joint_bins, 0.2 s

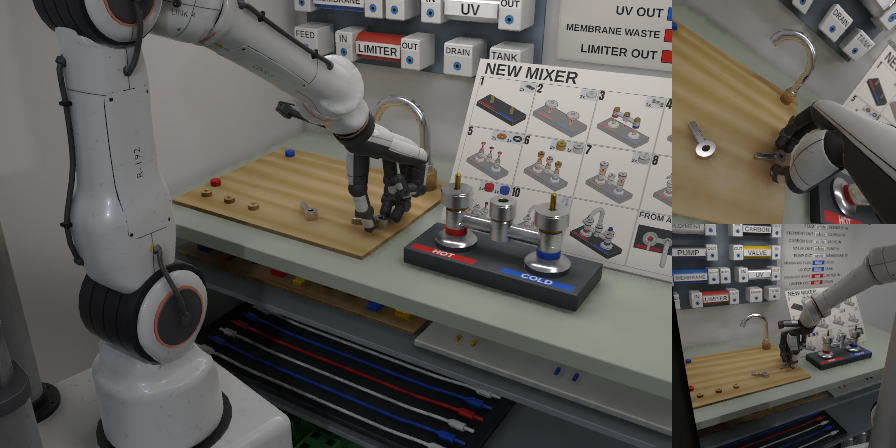R joints -12 -5 128 -18 22 11, 560 109 31, 2 1 -100, 100 8 2, 34, tips 21 39 176, 34 94 178, 9 95 178, -14 57 94, -30 56 84. Torso joints 387. Base. Camera -274 -738 587, 59 68 -43, 74 -67 -4

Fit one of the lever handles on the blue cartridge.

128 128 128 128 128 128 62 128 129 128 128 127 128 128 127 128 128 128 128 128 128 128 128 128 128 128
